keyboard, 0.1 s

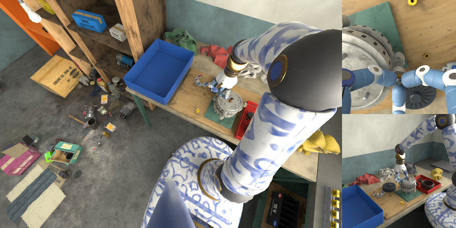R 246 572 375, 0 100 0, -25 0 97, 8, tips 0 -12 132, 10 7 132, -11 6 132. Base. Camera 711, 0 91 40, 100 0 0

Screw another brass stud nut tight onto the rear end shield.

> e13 x8 thumb 0 0 -1 index -1 -1 -1 middle 1 0 -1
